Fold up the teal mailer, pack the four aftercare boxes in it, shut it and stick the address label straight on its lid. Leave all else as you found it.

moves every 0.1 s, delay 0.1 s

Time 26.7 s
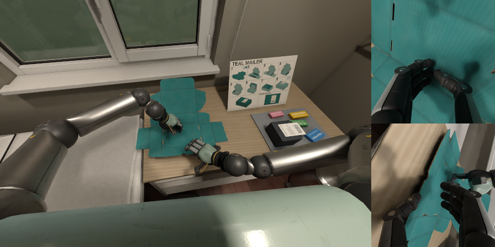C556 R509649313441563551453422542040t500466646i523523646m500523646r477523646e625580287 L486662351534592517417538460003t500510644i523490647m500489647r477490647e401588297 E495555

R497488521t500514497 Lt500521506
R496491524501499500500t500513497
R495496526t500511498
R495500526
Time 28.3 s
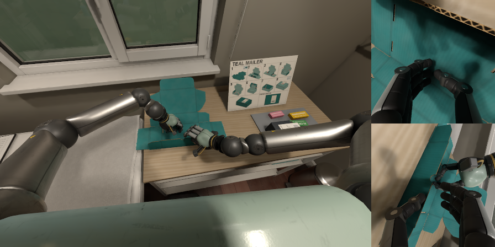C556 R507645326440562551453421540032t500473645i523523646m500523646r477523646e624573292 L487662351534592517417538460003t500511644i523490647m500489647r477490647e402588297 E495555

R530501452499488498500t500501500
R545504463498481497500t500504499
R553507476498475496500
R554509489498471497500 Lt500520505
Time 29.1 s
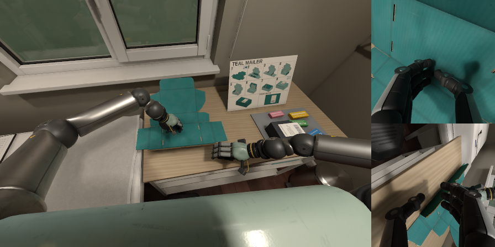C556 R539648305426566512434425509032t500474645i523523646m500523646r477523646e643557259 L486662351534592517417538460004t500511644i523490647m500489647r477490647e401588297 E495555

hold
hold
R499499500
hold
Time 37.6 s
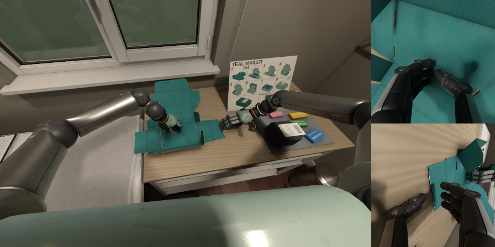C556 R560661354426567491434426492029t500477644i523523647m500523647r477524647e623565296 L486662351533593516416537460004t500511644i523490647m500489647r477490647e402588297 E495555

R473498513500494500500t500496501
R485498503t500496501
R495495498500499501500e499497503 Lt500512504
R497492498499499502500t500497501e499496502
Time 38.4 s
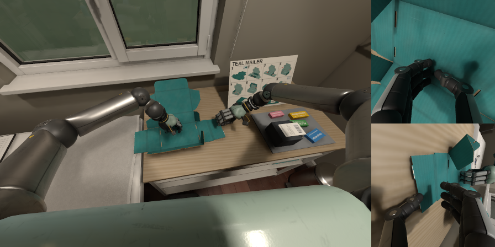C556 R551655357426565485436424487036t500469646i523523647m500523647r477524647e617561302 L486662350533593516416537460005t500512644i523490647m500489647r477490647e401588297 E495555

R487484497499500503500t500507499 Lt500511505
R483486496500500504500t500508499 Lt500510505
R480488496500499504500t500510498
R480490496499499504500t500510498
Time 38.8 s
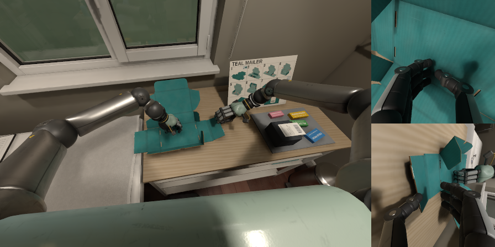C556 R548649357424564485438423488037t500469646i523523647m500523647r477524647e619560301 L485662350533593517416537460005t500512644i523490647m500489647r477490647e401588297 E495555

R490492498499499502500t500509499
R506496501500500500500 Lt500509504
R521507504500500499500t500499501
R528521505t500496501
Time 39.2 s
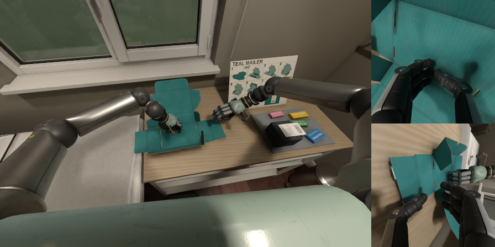C556 R547645357424563484438422487026t500479644i523523647m500523647r477524647e620559301 L486662350534593516416537460003t500510644i523490647m500489647r477490647e402588297 E495555

R523531504500500499500
R514533503501500498500t500496500 Lt500512505
R503523500501500498500t500498500
R495511499501500498500
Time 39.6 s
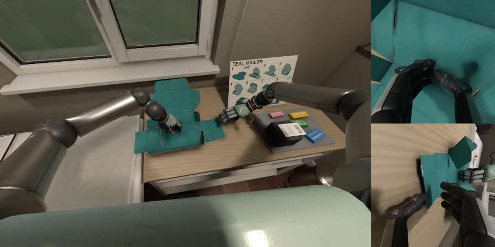C556 R556657359425564484437423487030t500476645i523523647m500523647r477524647e616564303 L486662350533593516416537460003t500511644i523490647m500489647r477490647e401588297 E495555

R489503498 Lt500512504
R486500497
R486497497
R487493497
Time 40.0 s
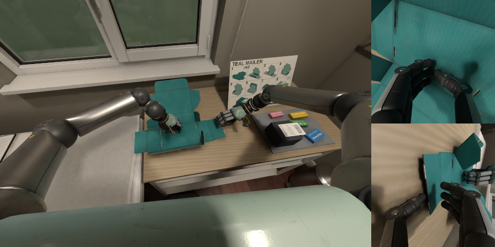C556 R552660358426565485436424486030t500476645i523523647m500523647r477524647e615565304 L486662350533593516416537460004t500511644i523490647m500489647r477490647e401588297 E495555

R489489497500500501500
R489485497499500502500
R486475497499500505500
R483467497499500509500e507493495
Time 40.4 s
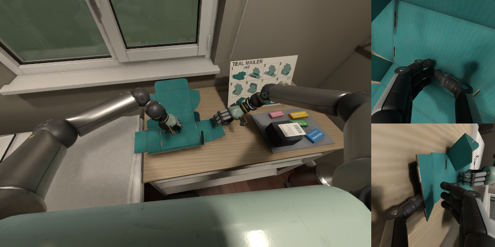C556 R547656357425564484437424487031t500475645i523523647m500523647r477524647e617564303 L486662350533593516416537460004t500511644i523490647m500489647r477490647e401588297 E495555

R481468496497500513500e505499496
R480474496496500516500e502509496
R478480495496500519500e500518496
R477483495496500521500
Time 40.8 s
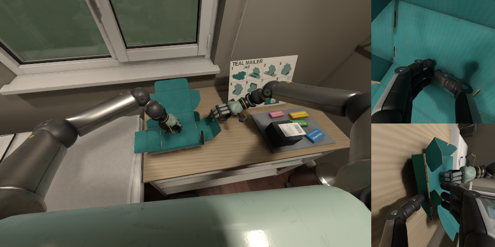C556 R539642355415550482451413490032t500474645i523523647m500523647r477524647e619563300 L486662350533593516416537460004t500511644i523490647m500489647r477490647e401588297 E495555

R476487494496500520500
R473490494496500519500
R471495493497500516500
R471501493498500512500
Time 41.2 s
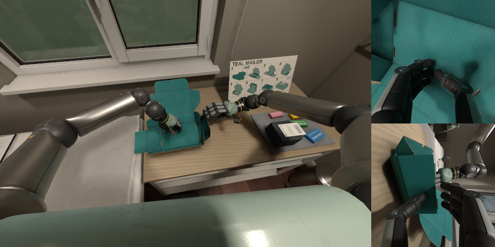C556 R528635353405522480478402495030t500475645i523523647m500523647r477524647e618574298 L486662350533593516416537460004t500511644i523490647m500489647r477490647e401588297 E495555

R470505493498500508500t500499501 Lt500511505
R471508494499501504500t500498501
R473510494500501500500
R477511495500500497500t500496501
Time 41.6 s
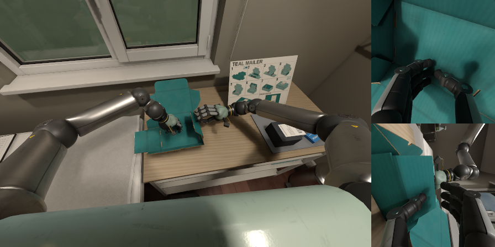C556 R516637350403509480491400498028t500477644i523523647m500523647r477524647e614583298 L486662350533593516416537460004t500511644i523490647m500489647r477490647e402588297 E495555

R485508497
R495503499t500495502
R510494502t500494502
R522487504
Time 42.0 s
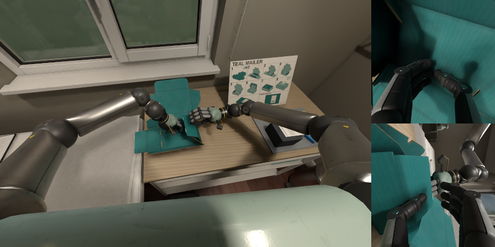C556 R510639349403512480488401498028t500478644i523523647m500523647r477524647e611585300 L486662350534593516416537460004t500511644i523490647m500489647r477490647e402588297 E495555

R529485506501500498500t500494501
R530487506501500497500
R519492504501500497500t500497500 Lt500512504
R506497501t500499500
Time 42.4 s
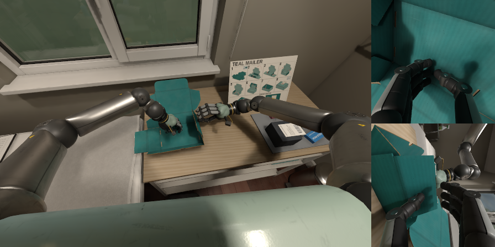C556 R521634351403515480486401497034t500472646i523523647m500523647r477524647e616579298 L486662350533593516416537460004t500511645i523490647m500489647r477490647e401588297 E495555

hold
Rt500501499
Rt500502499
Rt500503499
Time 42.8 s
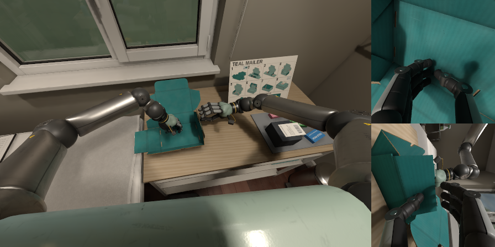C556 R522633352403516480484401497034t500472646i523523647m500523647r477524647e617578298 L486662350534593516416537460004t500511644i523490647m500489647r477490647e402588297 E495555

hold
R499500499t500503500
hold
Rt500502500
R499499500
hold
R506492500500500498500t500504500i500496500m500496500r500497500
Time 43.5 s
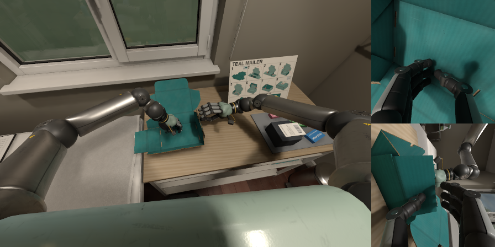C556 R522633352403516480484401496031t500475645i523523647m500523647r477524647e617578298 L486662350534593516416537460004t500511644i523490647m500489647r477490647e402588297 E495555

R517478500501500492500t500507500i500493500m500493500r500493500
R516471498503500483500t500510500i500490500m500490500r500490500 L500496497
R504473493506500473500t500505500i500494500m500495500r500489500e514451501 L497473496500500499500
R490480488507500466500t500505500i500494500m500494500r500495500 L483458495501502496500
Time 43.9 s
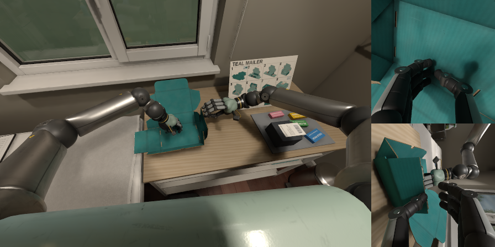C556 R527626351406528481472404495019t500481645i523518647m500518647r477518647e622569295 L486661350533593516416537460007t500514646i523490647m500489647r477490647e401588297 E495555

R480487485507500464500t500501500i500499500m500499500r500499500 L463461491503505493500t500496499
R468500484507499464500t500507498i500496499m500496499r500498499 L449471487504506491500t500492497
R456517484507499464500t500501500i500498500m500498500r500498500 L445476486503507490500t500492497
R450531486507500466500t500502499i500498499m500498499e433482552 L446478489503507490500
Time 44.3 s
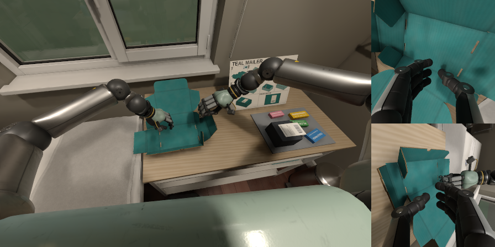C556 R519623346433573486429431486011t500485645i523513647m500513647r477513647e619552301 L472646346542589517418545466011t500518647i523490647m500489647r477490647e385582288 E495555

R452539488507500470500t500508496i500495498m500495498r500495498e420488549 L447480492503507490500t500497499
R461546490505500477500t500500501i500499500m500499500r500499500 L446486497503505491500
R472553492503500485500t500501500i500499500r500499500 L444493505503502491500
R483553494502500492500t500505498i500497499m500497499r500496499 L450503515503500491500
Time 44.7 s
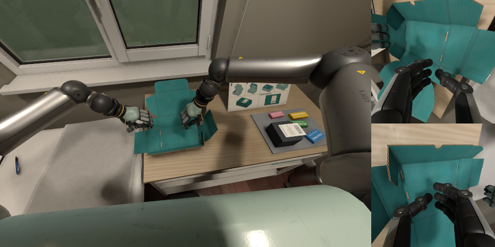C556 R502640341471595494407470481002t500490643i523509645m500509645r477509646e589548320 L450638343556581517422558476006t500513645i523490647m500489647r477490647e369576269 E495555

R491548496502500495500t500499501i500501500m500500501r500501500 L458512524503498491500
R496537499i500501501e482519503 L473521531503497492500
R499529499m500502501 L486530535502496493500e515514520
R500518499500500500500i500501501r500501501 L497531534502495495500
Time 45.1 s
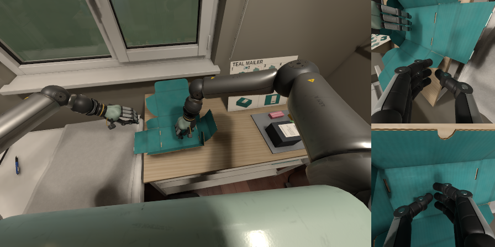C556 R496660340480598496404479480003t500490644i523509646m500510647r477509646e576558324 L431642353566572521431569478005t500513645i523490647m500489647r477490647e367576265 E495555

L500525529502495496500
Rt500495503 L500519518501497497500
R499507498t500494504 L500510509
Rt500492505
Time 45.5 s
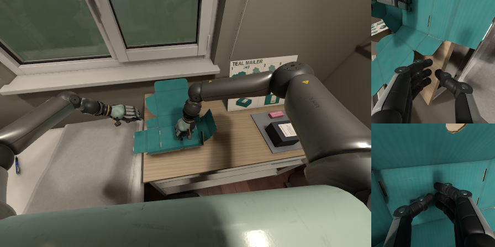C556 R496663340480598496404480480000t500493642i523510647m500511647r477511647e574559324 L429653366570567526438575476005t500513645i523490647m500489647r477490647e374582274 E495555

Rt500491505
Rt500490506
Rt500489506
Rt500489506
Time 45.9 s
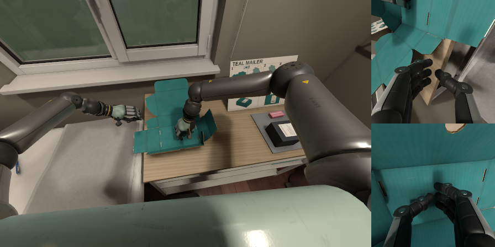C556 R496663340480598496404480480001t500492642i523510647m500511647r477511647e574559325 L430654366570567527438575476005t500513645i523490647m500489647r477490647e374582275 E495555

Rt500488506 L501499501
Rt500487506
Rt500487506 L501499501
Rt500486506
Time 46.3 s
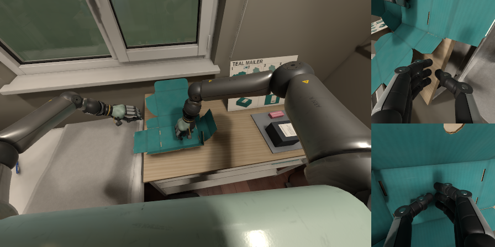C556 R496663340480598496404480480002t500491644i523510647m500511647r477511647e574559325 L430653367569567527438574476005t500513645i523490647m500489647r477490647e375582275 E495555

Rt500486506
Rt500485506 L503501501
L511508508
Rt500484505 L520514513
Rt500484505 L524514503
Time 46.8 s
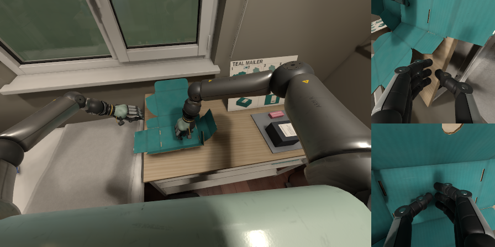C556 R496662341480598496404480480003t500490644i523510647m500511647r477511647e574559325 L433656369570567527438575476005t500513645i523490647m500489647r477490647e376583277 E495555

L522510486
Rt500483506 L519502473
L520494468500501500500i500499500
Rt500483505 L524488472
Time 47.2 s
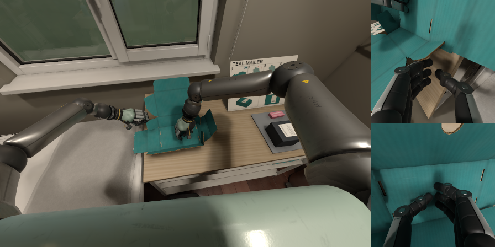C556 R496662340480598496404480480004t500489644i523510647m500511647r477511647e574559325 L442659363569567527438574476005t500513645i523490647m500489647r477490647e377587274 E495555

L529485479
L532486482
L534489483
L535495488i500498501
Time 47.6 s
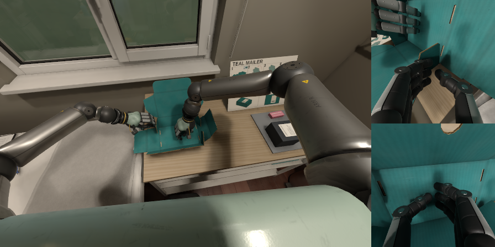C556 R496662340480598496404480480004t500489644i523510647m500511647r477511647e574559325 L454653353570567526438574476005t500513645i523491646m500489647r477490647e373587268 E495555

L535502495
L528512505i500499500
L517518513r500497501
Rt500485506 L507514510
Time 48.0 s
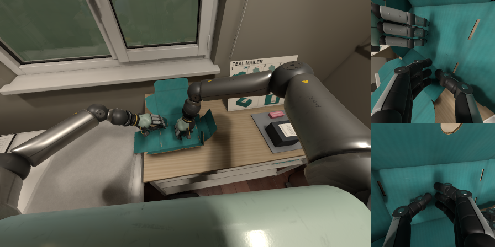C556 R496662341480598496404480480004t500489644i523510647m500511647r477511647e574559325 L467656353570567526438574476005t500513645i523489647m500490647r477491646e377592271 E495555

L502504500
L501497477500503500500r500498500e489494489
L500492456500506500500i500501500
L495484449500508500500
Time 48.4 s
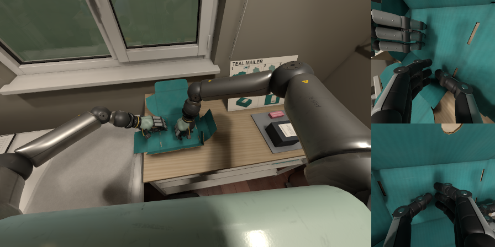C556 R496663340480598496404480480004t500489644i523510647m500511647r477511647e574559325 L468657348571567524437575478005t500513645i523489647m500490647r477489647e377593271 E495555

L488476455500508500500r500501500
L478469465500508500500r500501500
L472466470500507500500
L471474464500505500500
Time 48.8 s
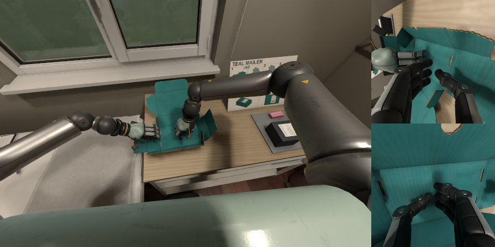C556 R496663341480598496404480480004t500489644i523510647m500511647r477511647e574559325 L461646330573567517435574486005t500513645i523490647m500490647r477489647e367584260 E495555

L473485454
L476492448
L479496450
L490513455
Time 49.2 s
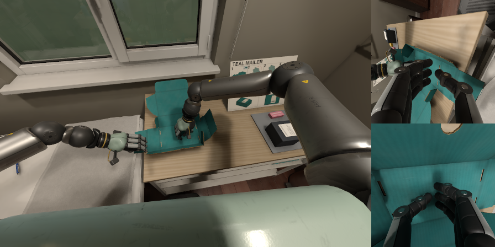C556 R496662341480598496404480480004t500489644i523510647m500511647r477511647e574559325 L450640310573567515434574488005t500513645i523490647m500490647r477489647e358570242 E495555

L502531463
L510543483
L513544504
Rt500485505 L509530525
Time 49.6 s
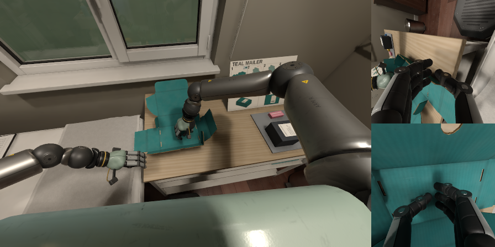C556 R496662341480598496404480480004t500489644i523510647m500511647r477511647e574559325 L450654299573567514434575488005t500513645i523490647m500490647r477489647e356567235 E495555

L504511538e510523526
L506494542
L512486540
L520486535
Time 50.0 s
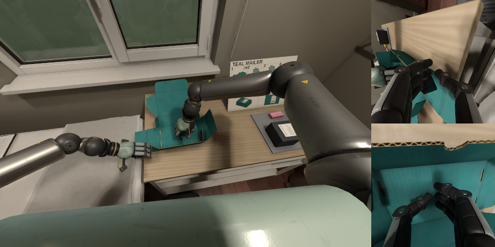C556 R496663341480598496404480480004t500489644i523510647m500511647r477511647e574559325 L453657314573567514435575488005t500513645i523490647m500490647r477490646e360578245 E495555

L525490534
L530496530
L532501524
L531509509i500496502
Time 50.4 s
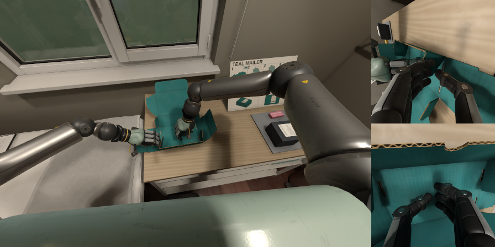C556 R496663341480598496404480480004t500489644i523510647m500511647r477511647e574559325 L464654327573567514435575488005t500513645i523493645m500490647r477490646e367586257 E495555

L527514494i500495502
L516511491i500495502
L505501498
L496485516
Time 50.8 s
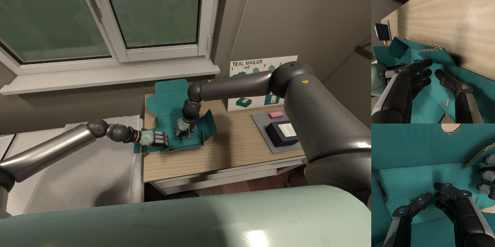C556 R496663341480598496404480480004t500489644i523510647m500511647r477511647e574559325 L473658327573567514434574488005t500513645i523489647m500490647r477490646e372592262 E495555

L491470531
L483460529i500500499
L476457518498500500500i500501499e490475506
L469462507492497497500
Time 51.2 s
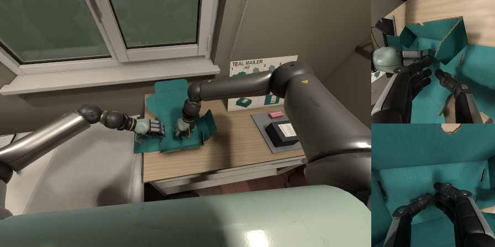C556 R496663340480598496404480480004t500489644i523510647m500511647r477511647e573559325 L467645337573567514434574487005t500513645i523488647m500490647r477490646e372587266 E495555

L464471502484493494500i500501500
L464486500475488490500
L467499501469485487500
L470505502467485487500
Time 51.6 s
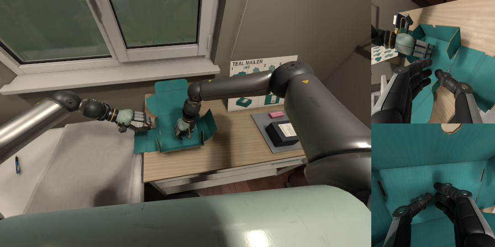C556 R496662341480598496404480480004t500489644i523510647m500511647r477511647e574559325 L452634338579561506447574458005t500513645i523489647m500490647r477490646e367579264 E495555

L471508503465484486500
L477517507466484486500
L483527513466484487500
L488534518466484487500e527513536
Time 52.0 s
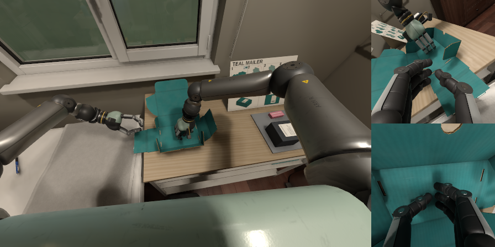C556 R496662341480598496404480480004t500489644i523510647m500511647r477511647e574559325 L441640340590544499476549416005t500513645i523489647m500490647r477490646e370583267 E495555

L492539521467485487500e535506543
L493537520471486489500e540506544
L493529517477489492500e540508537
L495516510487493496500e526506521
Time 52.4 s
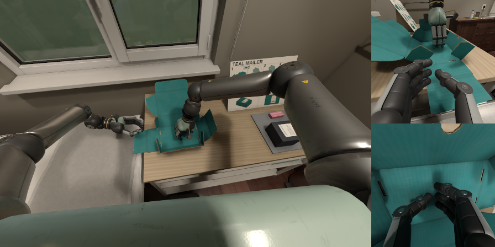C556 R496663340480598496404480480004t500489644i523510647m500511647r477511647e574559325 L437655348596526503501507400005t500513645i523489647m500490647r477490646e384587283 E495555

hold
L500500499500499500500
L501500499
hold
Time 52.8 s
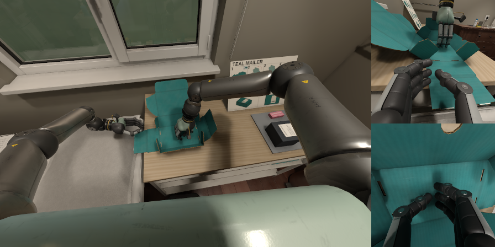C556 R496663340480598496404480480004t500489644i523510647m500511647r477511647e574559325 L436658349597524505505500400005t500513645i523489647m500490647r477490646e390589288 E495555

Lm500499500r500499500
Rt500485506 Lt500514504i500486504m500486504r500486504
Lt500546504i500458505m500459505r500458505
Lt500571492i500426492m500433495r500426492
Lt500572481i500428481m500424478r500428481
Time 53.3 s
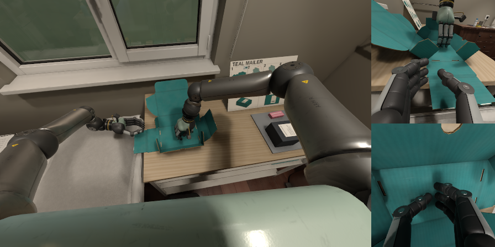C556 R496663340480598496404480480004t500489644i523510647m500511647r477511647e574559325 L436658350597524505505500400033t500525649i523475651m500475651r477475651e390589288 E495555

Lt500554476i500450479r500449479
Lt500532480i500473483m500471483r500473483
Li500488491m500488492
hold
